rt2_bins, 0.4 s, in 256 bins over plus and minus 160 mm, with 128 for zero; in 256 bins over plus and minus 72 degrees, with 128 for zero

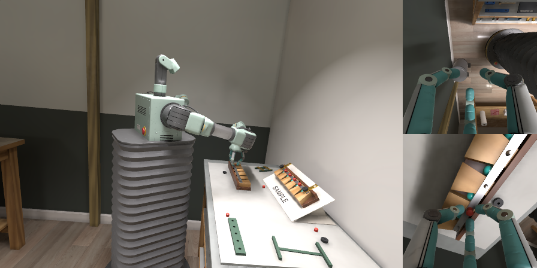R 547 -51 71, -1 0 -100, -86 50 1, 24, tips 0 -20 146, 18 10 146, -18 10 147. L 354 386 197, 0 0 -100, 0 -100 0, 44, tips 0 30 147, 25 -15 146, -26 -15 147. Base. Camera -385 -1098 547, 52 83 -21, 86 -51 9

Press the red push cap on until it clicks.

0 128 127 135 128 127 128 211 128 128 128 128 128 128 128 128 128 128 128 128 128 128 128 176 128 128 128 128 128 128 128 128 128 128 128 128
